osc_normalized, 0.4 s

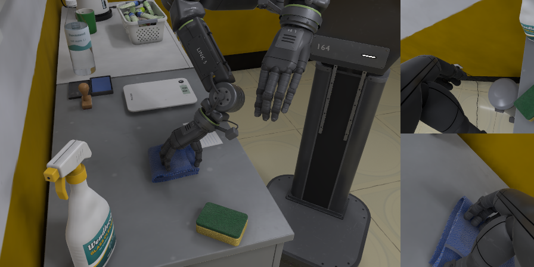R 538 -267 24, 6 -6 -100, 69 -72 9, 59, tips 13 4 104, 18 75 105, 4 75 105, -11 72 102, -23 75 92. L 589 -50 303, 0 0 -100, -100 0 0, 81, tips 13 10 103, 18 -89 104, 3 -90 105, -11 -90 102, -24 -88 86. Camera 1116 108 622, -70 -39 -59, -49 87 0

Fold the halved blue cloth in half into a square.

[-0.060, -0.008, 0.143, 0.073, 0.073, 0.000, -0.01, 0.006, 0.098, -0.006, -0.003, -0.056, -0.002, 0.000, -0.024, -0.002, 0.000, -0.026, 0.000, 0.000, -0.030, -0.002, 0.000, 0.000, 0.000, 0.000, 0.000, 0.000, -1.00, 0.000, 0.000, 0.000, 0.000, 0.000, 0.000, 0.000, 0.000, 0.000, 0.000, 0.000, 0.000, 0.000, 0.000, 0.000]
